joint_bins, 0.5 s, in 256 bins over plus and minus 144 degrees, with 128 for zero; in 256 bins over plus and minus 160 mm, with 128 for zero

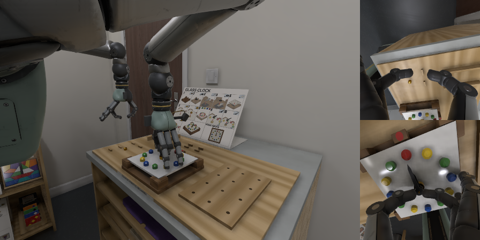R joints 111 16 -110 115 -69 12 -68, 429 -34 69, -1 0 -100, -24 -97 0, 9, tips 0 -16 129, 23 79 145, 0 11 130, -23 78 145. L joints 127 54 -126 112 -78 17 -52, 484 327 124, 0 0 -100, 97 -26 0, 24, tips 0 22 129, 23 -102 129, 0 -20 131, -23 -103 129. Torso joints 708. Base. Camera 93 -452 303, 69 69 -22, 71 -71 0

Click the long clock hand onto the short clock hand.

128 128 128 128 128 128 128 0 128 128 128 128 128 128 128 129 129 128 127 128 128 128 128 128 128 128 128 48 128 128 128 128 128 128 128 128 128 128 128 128 128 128 128 128
